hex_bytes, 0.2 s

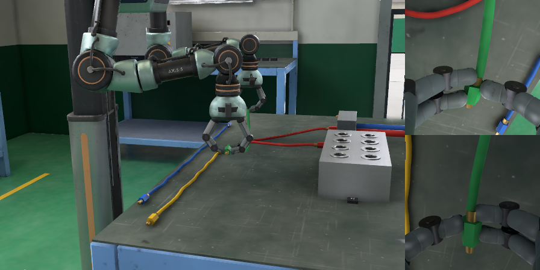R 57 343 1169, 0 100 0, 100 0 -2, 8, tips 0 -15 130, 12 9 130, -12 12 130. L 160 343 1696, 0 100 0, -100 0 3, 7, tips 0 16 130, 12 -4 133, -12 -12 130. Base. Camera 1256, -1 24 97, 100 2 0

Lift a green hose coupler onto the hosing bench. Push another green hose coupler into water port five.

81A89480B7F37FC6ABFFF8008008008008008008008008008297A47FB7FE7FE8B9FFF800800800800800800800800800800800800
